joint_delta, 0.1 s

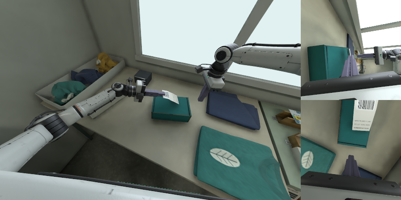R joints 102 32 -116 74 106 -74 -53, 562 -233 146, 0 0 -100, 100 0 0, 0. L joints 47 29 -58 70 -52 44 7, 579 -14 143, 23 -94 -25, 6 -24 97, 0. Torso joints 387. Base. Head 7 49. Camera 148 9 574, 66 8 -75, 12 -99 0

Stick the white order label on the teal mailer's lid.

L508481493481506548479499 B500500500 E500499
